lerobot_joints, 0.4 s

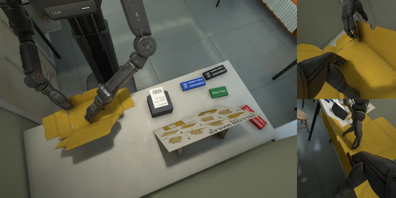R joints -26 17 0 109 42 -53 -47, 313 -209 791, 0 0 -100, 75 66 0, 81, tips 13 -10 103, 17 91 104, 3 90 106, -10 90 102, -23 87 86. L joints 39 16 -85 73 53 -30 -15, 413 -58 773, 1 -2 -100, -30 95 -2, 81, tips 13 7 103, 18 -89 104, 3 -91 105, -11 -91 102, -24 -88 86. Torso joints 853. Base. Camera 792 156 1740, -37 9 -92, 23 97 0
{"right_j1.pos": -26.4, "right_j2.pos": 17.3, "right_j3.pos": 0.1, "right_j4.pos": 108.8, "right_j5.pos": 41.7, "right_j6.pos": -53.5, "right_j7.pos": -46.7, "right_grip.pos": 100, "right_thumb_x.pos": 12.5, "right_thumb_y.pos": -10.1, "right_thumb_z.pos": 103.3, "right_index_x.pos": 17.3, "right_index_y.pos": 90.7, "right_index_z.pos": 103.6, "right_middle_x.pos": 3.2, "right_middle_y.pos": 90.0, "right_middle_z.pos": 105.5, "right_ring_x.pos": -10.3, "right_ring_y.pos": 90.2, "right_ring_z.pos": 101.8, "right_little_x.pos": -23.3, "right_little_y.pos": 86.9, "right_little_z.pos": 86.3, "left_j1.pos": 38.7, "left_j2.pos": 16.2, "left_j3.pos": -85.4, "left_j4.pos": 72.7, "left_j5.pos": 53.4, "left_j6.pos": -29.9, "left_j7.pos": -15.0, "left_grip.pos": 100, "left_thumb_x.pos": 13.0, "left_thumb_y.pos": 7.4, "left_thumb_z.pos": 102.8, "left_index_x.pos": 17.6, "left_index_y.pos": -89.1, "left_index_z.pos": 104.2, "left_middle_x.pos": 3.2, "left_middle_y.pos": -90.7, "left_middle_z.pos": 105.1, "left_ring_x.pos": -10.7, "left_ring_y.pos": -90.5, "left_ring_z.pos": 101.9, "left_little_x.pos": -23.7, "left_little_y.pos": -88.1, "left_little_z.pos": 85.6, "t1.pos": 852.6, "forward.pos": 0.0, "left.pos": 0.0, "turn_left.pos": 0.0}

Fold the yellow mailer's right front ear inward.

{"right_j1.pos": -28.0, "right_j2.pos": 15.5, "right_j3.pos": 0.1, "right_j4.pos": 109.5, "right_j5.pos": 39.3, "right_j6.pos": -52.1, "right_j7.pos": -45.3, "right_grip.pos": 100, "right_thumb_x.pos": 12.5, "right_thumb_y.pos": -10.3, "right_thumb_z.pos": 103.7, "right_index_x.pos": 18.5, "right_index_y.pos": 91.2, "right_index_z.pos": 103.0, "right_middle_x.pos": 3.1, "right_middle_y.pos": 89.4, "right_middle_z.pos": 105.2, "right_ring_x.pos": -10.3, "right_ring_y.pos": 90.4, "right_ring_z.pos": 101.8, "right_little_x.pos": -23.5, "right_little_y.pos": 88.3, "right_little_z.pos": 86.0, "left_j1.pos": 38.6, "left_j2.pos": 15.2, "left_j3.pos": -86.1, "left_j4.pos": 70.6, "left_j5.pos": 54.4, "left_j6.pos": -30.1, "left_j7.pos": -15.8, "left_grip.pos": 99, "left_thumb_x.pos": 16.9, "left_thumb_y.pos": 7.3, "left_thumb_z.pos": 102.8, "left_index_x.pos": 17.5, "left_index_y.pos": -89.2, "left_index_z.pos": 103.7, "left_middle_x.pos": 5.2, "left_middle_y.pos": -84.6, "left_middle_z.pos": 107.1, "left_ring_x.pos": -10.6, "left_ring_y.pos": -90.4, "left_ring_z.pos": 101.9, "left_little_x.pos": -24.0, "left_little_y.pos": -87.9, "left_little_z.pos": 85.7, "t1.pos": 851.7, "forward.pos": -0.1, "left.pos": -0.2, "turn_left.pos": 0.0}
